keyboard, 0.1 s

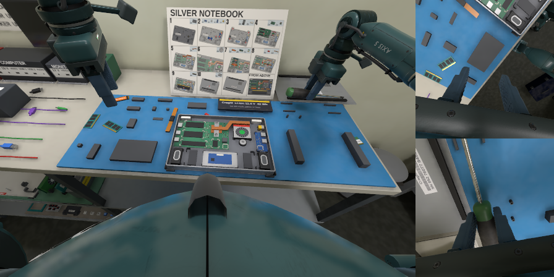R 354 362 491, -9 100 2, -6 1 -100, 28. L -209 221 303, 0 100 0, 30 0 -95, 50. Base. Head 0 51. Camera 440, 0 78 62, 100 0 0

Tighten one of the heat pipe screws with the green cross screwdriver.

R> a15 r16 s10 i2 e2 j5 x17 L> d21 r15 w2 q3
